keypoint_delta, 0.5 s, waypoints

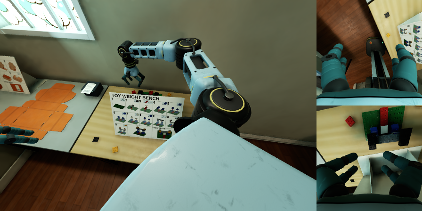R -155 484 532, 0 100 0, 96 0 -28, 50, tips 18 -30 116, 19 36 121, -19 37 122, -19 -36 121. L -412 300 55, 0 100 0, 62 0 79, 112, tips 19 66 131, 19 -66 131, -19 -66 131, -19 66 131. Base. Head -52 54. Camera 1483, 0 81 59, 100 0 0

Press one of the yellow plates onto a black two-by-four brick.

R444409439522500505479499492t500506493i500488488m500488487r500512488 L500500500 B500500500 E501500
